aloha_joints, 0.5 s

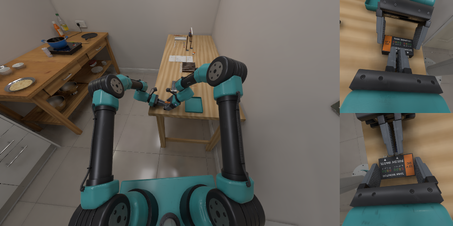R joints -7 55 88 44 34 70, 668 -29 25, 13 69 -71, 98 -18 0, 79. L joints -2 65 70 52 68 53, 682 17 28, -16 -91 -38, -98 18 0, 7. Camera 46 -5 695, 62 -4 -78, -6 -100 0
[-0.036, 1.131, 1.229, 0.914, 1.185, 0.924, 0.08, -0.129, 0.957, 1.535, 0.767, 0.597, 1.220, 0.84]

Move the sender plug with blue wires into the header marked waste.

[-0.020, 1.125, 1.227, 0.902, 1.197, 0.923, 0.00, -0.128, 0.957, 1.535, 0.766, 0.597, 1.221, 0.70]
